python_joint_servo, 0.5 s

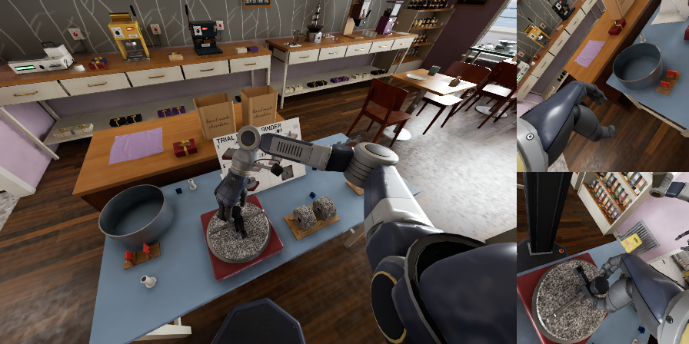R joints 23 80 -86 81 115 -83 -77, 406 -7 203, 0 0 -100, -67 74 0, 47, tips 15 16 125, 23 78 125, 7 78 126, -10 40 66, -21 39 60. L joints 95 76 -57 68 90 -89 -45, 372 601 285, -2 -1 -100, -97 25 2, 52, tips 15 -14 125, 24 -80 125, 6 -80 125, -10 -40 66, -22 -39 60. Torso joints 630. Base. Camera 111 -15 691, 67 -15 -73, -21 -98 0
right.servo_j([0.404, 1.388, -1.497, 1.408, 2.002, -1.450, -1.339])
right.gripper.move(0.047)
right.move_thumb(0.015, 0.016, 0.125)
right.move_index(0.023, 0.078, 0.125)
right.move_middle(0.007, 0.078, 0.126)
right.move_ring(-0.010, 0.040, 0.066)
right.move_little(-0.021, 0.039, 0.060)
left.servo_j([1.656, 1.325, -0.996, 1.190, 1.576, -1.561, -0.786])
left.gripper.move(0.052)
left.move_thumb(0.015, -0.014, 0.125)
left.move_index(0.024, -0.080, 0.125)
left.move_middle(0.006, -0.080, 0.125)
left.move_ring(-0.010, -0.040, 0.066)
left.move_little(-0.022, -0.039, 0.060)
torso.move(0.630)
base.move(0.000, 0.000, 0.000)

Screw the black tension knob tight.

right.servo_j([0.134, 1.434, -1.512, 1.138, 2.012, -1.838, -1.957])
right.move_thumb(0.015, 0.015, 0.125)
left.servo_j([1.659, 1.320, -0.997, 1.196, 1.574, -1.559, -0.786])
left.move_middle(0.006, -0.081, 0.125)
left.move_ring(-0.011, -0.040, 0.066)
left.move_little(-0.021, -0.038, 0.060)
torso.move(0.632)
